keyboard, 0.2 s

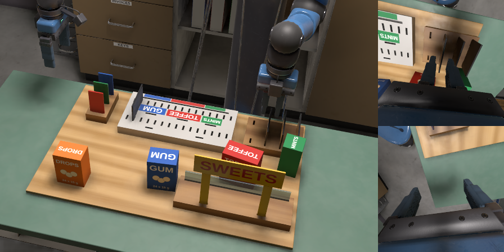R -321 924 1225, 0 100 0, -23 0 -97, 94. L 260 949 1050, -1 100 -2, 98 1 -22, 24. Base. Camera 1078, 3 70 72, 100 -5 0

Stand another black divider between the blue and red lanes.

L> d2 f3 s1
